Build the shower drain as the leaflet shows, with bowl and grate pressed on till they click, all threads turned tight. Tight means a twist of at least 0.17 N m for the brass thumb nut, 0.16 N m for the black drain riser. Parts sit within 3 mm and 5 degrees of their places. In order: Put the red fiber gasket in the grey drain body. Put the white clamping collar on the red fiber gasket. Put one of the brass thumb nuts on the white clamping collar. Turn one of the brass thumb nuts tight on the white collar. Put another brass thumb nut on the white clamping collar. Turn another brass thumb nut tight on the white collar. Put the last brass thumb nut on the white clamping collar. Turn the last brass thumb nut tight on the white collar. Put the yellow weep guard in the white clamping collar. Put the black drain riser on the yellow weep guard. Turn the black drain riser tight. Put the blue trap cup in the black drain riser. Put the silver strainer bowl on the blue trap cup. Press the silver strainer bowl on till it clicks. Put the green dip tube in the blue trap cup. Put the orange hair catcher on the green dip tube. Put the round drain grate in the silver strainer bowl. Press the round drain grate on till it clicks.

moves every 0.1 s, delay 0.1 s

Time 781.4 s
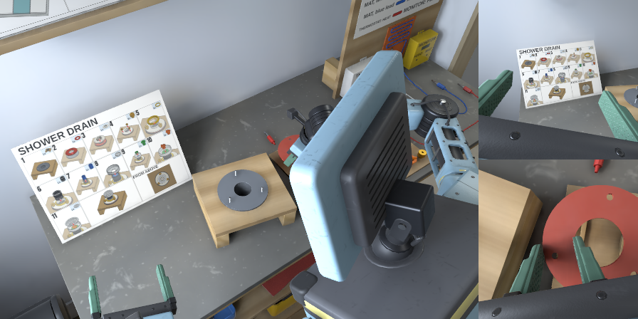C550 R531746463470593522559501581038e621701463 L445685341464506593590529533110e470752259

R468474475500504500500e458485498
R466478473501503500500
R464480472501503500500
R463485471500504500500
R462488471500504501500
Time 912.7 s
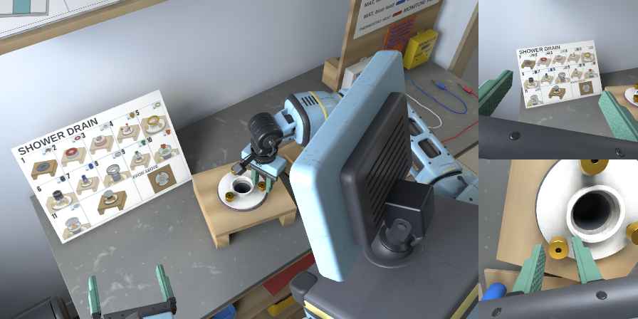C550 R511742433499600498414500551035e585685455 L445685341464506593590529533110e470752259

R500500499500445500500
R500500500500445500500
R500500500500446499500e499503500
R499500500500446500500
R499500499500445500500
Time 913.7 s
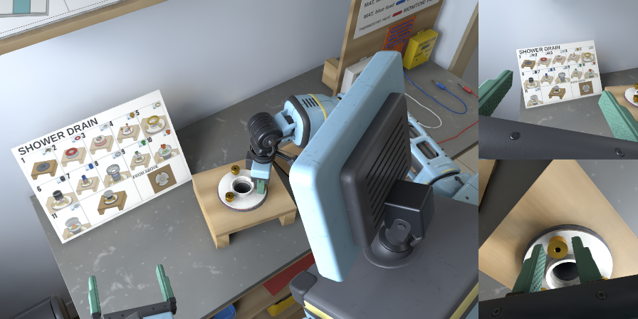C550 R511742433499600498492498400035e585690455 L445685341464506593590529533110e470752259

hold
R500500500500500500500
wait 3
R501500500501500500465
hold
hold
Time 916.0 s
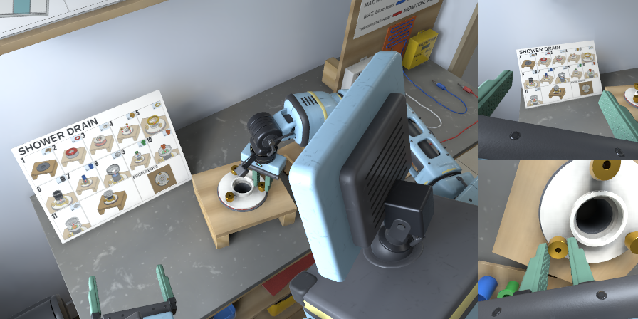C550 R511742433500600498425501566024e585684454 L445685341464506593590529533110e470752259

R500500500501555500500
R500500500500555500500e501490498
R500500500500554500500
R500500500501554500500
R500500500501555500500
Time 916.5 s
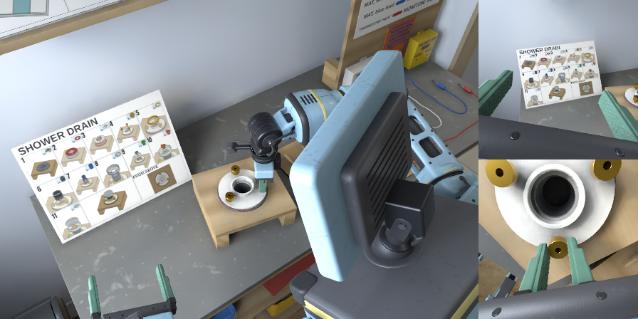C550 R511742433500600498519502598024e585680453 L445685341464506593590529533110e471752259

R500500501500555500500
R500500501500555500500e500491497
R500500501501555500500
R500500501501555500500
R500500501500555500500e500489496
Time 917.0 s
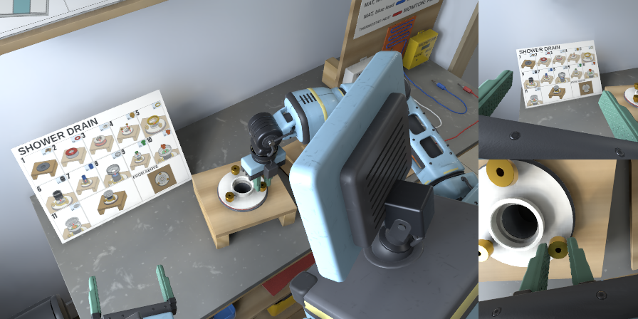C550 R511742433499600498590501543024e585677452 L445685341464506593590529533110e470752259

R500500501500555500500
R500500501501555500500
R501500501501550500500
R501500501500540500500
R500500501500526500500
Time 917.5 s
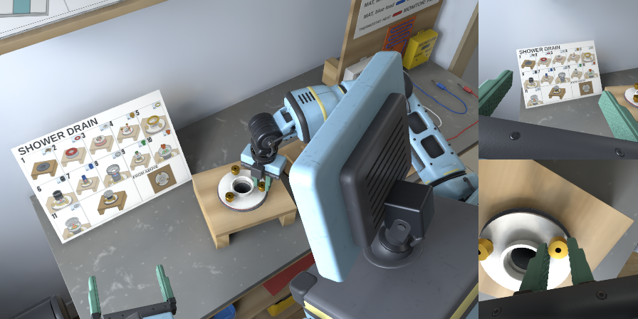C550 R511742433499600499580500440023e585671450 L444685341464506593590529533110e470752259

R500500501500512500500
hold
hold
R501500501500499500511
hold
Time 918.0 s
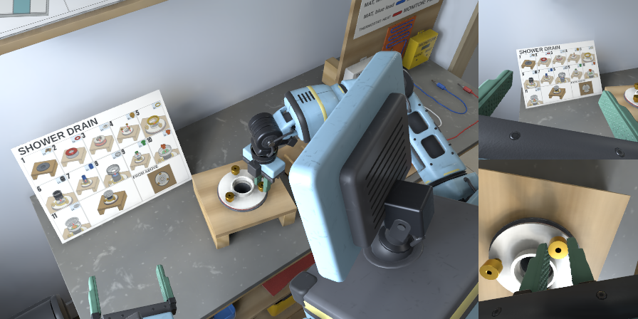C550 R511742433499600499569500427023e585671450 L445685341464506593590529533110e470752259

hold
hold
R499500500500498500500
R499500500500487500500
R500500500500473500500
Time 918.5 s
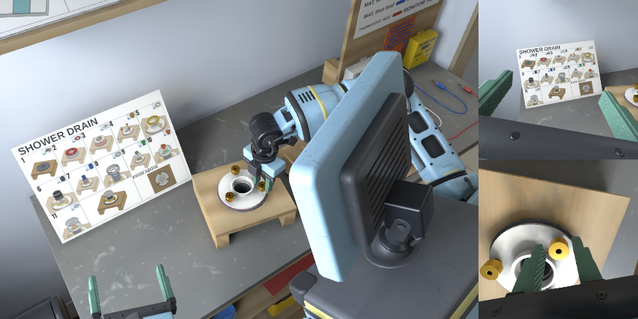C550 R511742433499600499570500429034e585671450 L445685341464506593590529533110e470752259

R501500500500461500500e500504502
R500500499500453500500
R499500499500450500500
R500501500500449500500
R500500500500449500500
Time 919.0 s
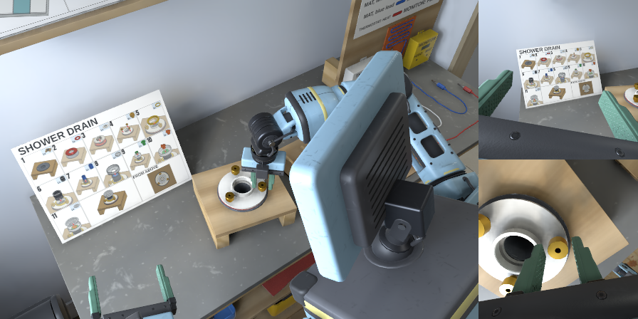C550 R511742433499600498600501494034e585674451 L445685341464506593590529533110e470752259

R500500500500449500500
R500500500500449500500
R500500500500449500500e499504501
R500500500500449500500
R500500500500450500500
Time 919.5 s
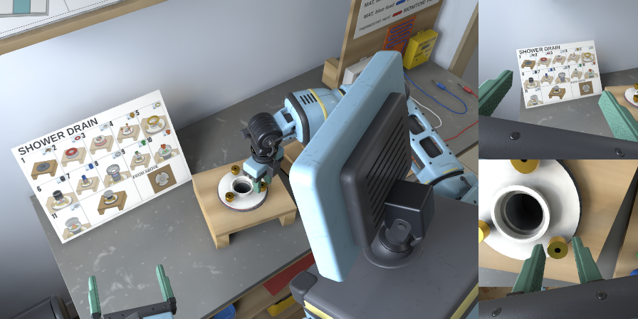C550 R511742433499600498553502585034e585679453 L445685341464506593590529533110e470752259

R500501500500450500500
R500500500500449500500
R500500499500449500500
R500500500500449500500
R500500500500449500500e501503501
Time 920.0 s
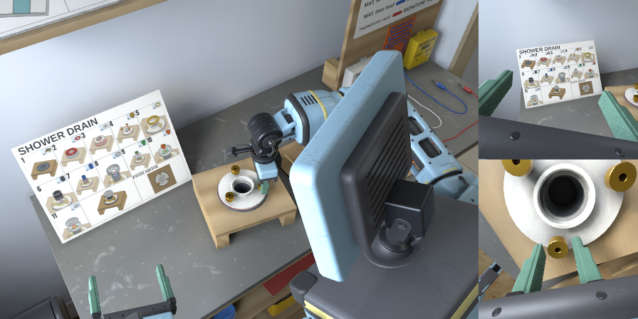C550 R511742433499600499461501592034e585684454 L445685341464506593590529533110e471752259

R500500500500449500500
R500499500500449500500
R500500500500450500500
R500501500500450500500
R500501500500449499500
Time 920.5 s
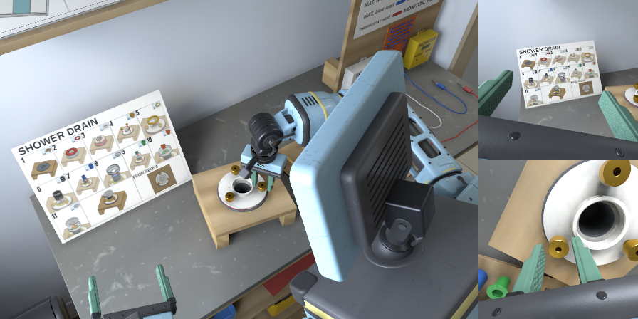C550 R511742433499600499402499520034e585687455 L445685341464506593590529533110e471752259

R500500500500449499500e499502500
R499500499500451500500
R500500499500458500500
R500499500500468500500
R500500500500483500500
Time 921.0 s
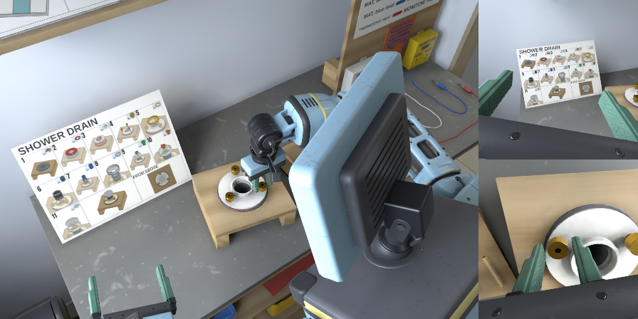C550 R511742433500600499418499443034e585688455 L445685341464506593590529533110e470752259

R500500500500495500500
hold
hold
R500500500500500500465
hold
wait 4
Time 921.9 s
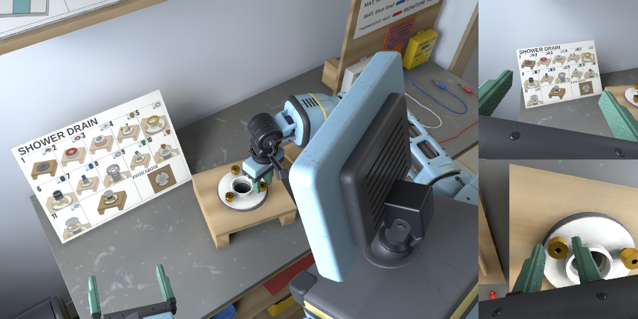C550 R511742433499600499428499431034e585689455 L445685341464506593590529533110e470752259

hold
hold
R500500500500508500500
R500500500500521500500
R500500500500535500500e499496499
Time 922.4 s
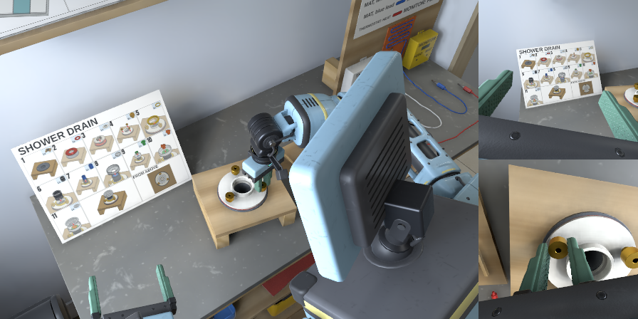C550 R511742433500600499422499438023e585689455 L445685341464506593590529533110e470752259

R500500500500546500500
R500500500500551500500e500493499
R500500500500553500500
R500500500500553500500
R500500501500553500500
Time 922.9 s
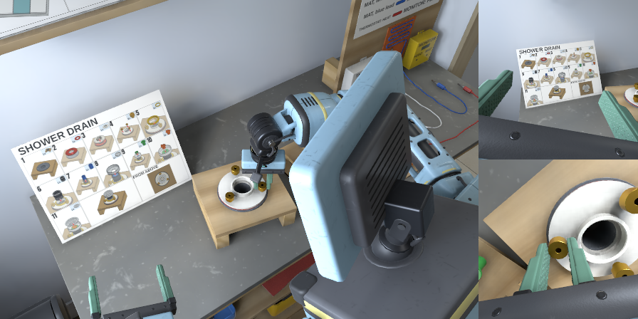C550 R511742433500600499403500522023e585686455 L445685341464506593590529533110e470752259

R500500501500553501500e502492499
R500500501500553501500
R501501501501553500500
R501501501500554500500
R501501500500554500500
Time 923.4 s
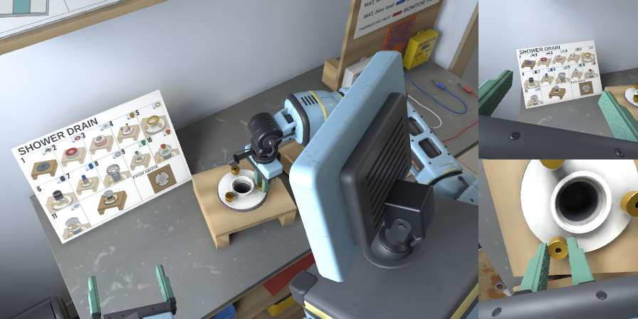C550 R511742433499600498457501590023e585683454 L445685341464506593590529533110e470752259

R500501500500553500500e499490497
R500500501500553500500
R500500501500553500500
R500500501500553500500
R500500501500553500500
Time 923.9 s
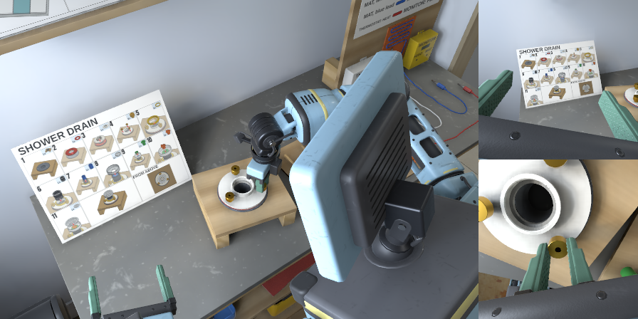C550 R511742433499600498554502584022e586679453 L445685341464506593590529533110e470752259

R500500501500553500500e498490496
R500500501500553500500
R500500501500553500500
R500500502500553500500
R501500502500548500500
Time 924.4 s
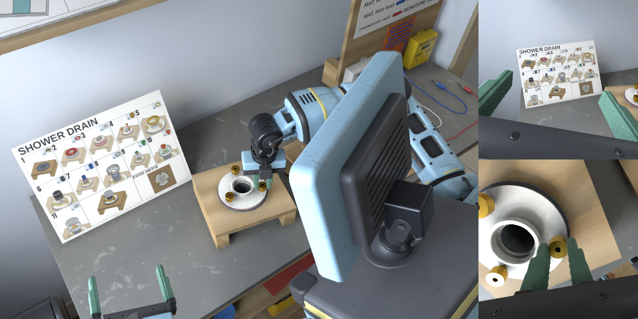C550 R511742433499600499599501489022e585674451 L445685341464506593590529533110e470752259

R501500502501540500500e499491496
R501500502501526499500
R501500502500512499500
hold
hold
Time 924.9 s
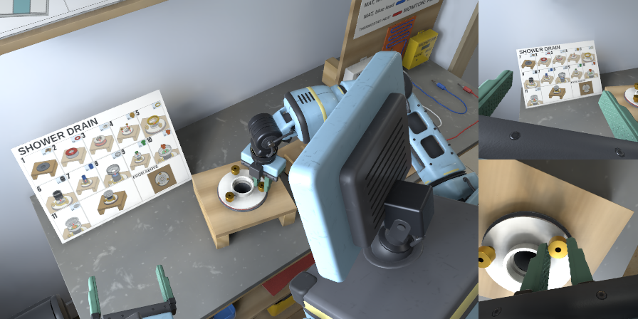C550 R511742433500600499582500443022e585672450 L444685341464506593590529533110e470752259

R501500502500501500513
hold
hold
hold
R500498499
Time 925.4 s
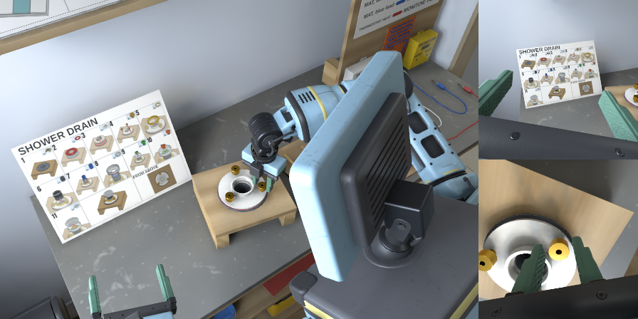C550 R511743433499600499581500442035e585672450 L445685342464506593590529533110e470752259

R500489499501499500500
R503480501502499502540
R515475507505498505540
R529476512508497507540
R539482516509497508540
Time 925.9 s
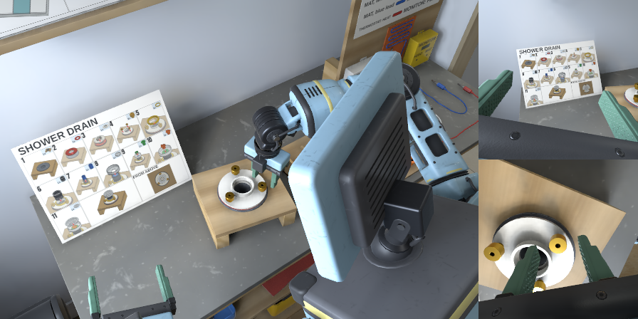C550 R516734435494600504582507444064e595666452 L444685341464506593590529533110e470752259

R544490517509497508529e556491508
R546496517508496507500e559504510
R546498517508496506500e559515510
R547501518508497505500e558524508
R547503518508497504500e557529504
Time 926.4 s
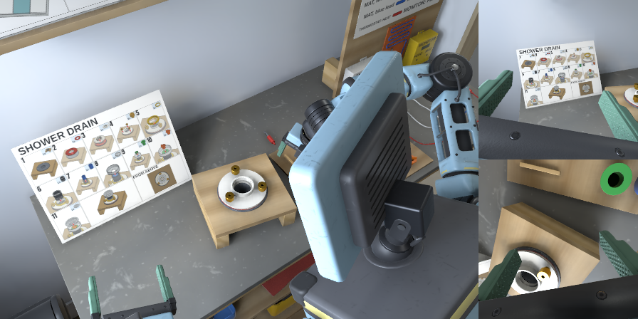C550 R538730444481596519583526451100e621667456 L445685341464506593590529533110e470752259

R548506517508497501500e555528499
R548507517507497499500e551529494
R548508516504498495500e548529492
R550511516502498492500e541524487
R550513516500498489500
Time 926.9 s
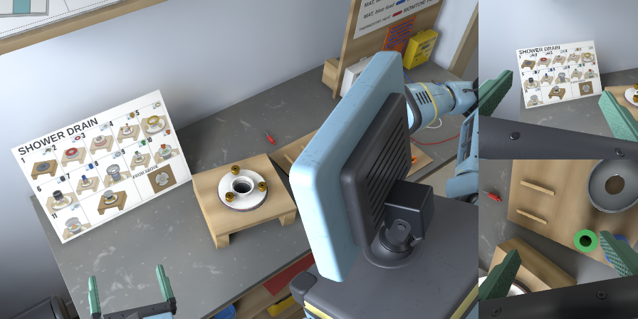C550 R564733453478593530585533460100e651683455 L445685341464506593590529533110e470752259

R549514515499499487500
R549516514499499487500
R548518514499498488500
R547521515501498489500
R545524515502498490500
